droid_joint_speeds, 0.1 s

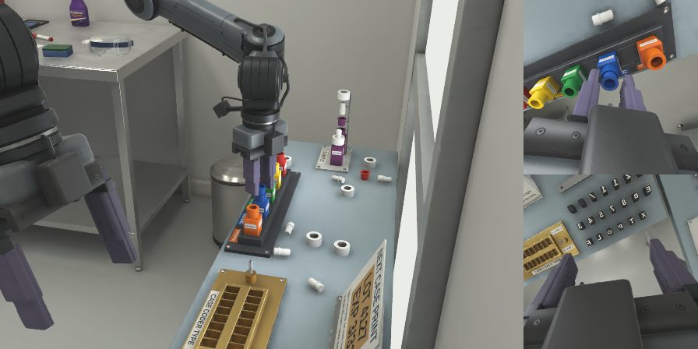R joints -19 -4 4 127 9 -87 -14, 380 -274 272, 34 0 -94, 0 -100 0, 94. L joints -19 18 -4 100 -57 -71 48, 266 256 89, -1 0 -100, -29 -96 0, 29. Torso joints 758. Base. Camera 713 -544 586, -43 78 -46, 87 49 1

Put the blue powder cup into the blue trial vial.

[0.00, 0.00, 0.00, 0.00, 0.00, 0.00, 0.00, 0.00, -0.02, -0.19, 0.26, 0.13, -0.36, -0.18, 0.08, 0.62, 0.000, 0.000, 0.000, 0.00]
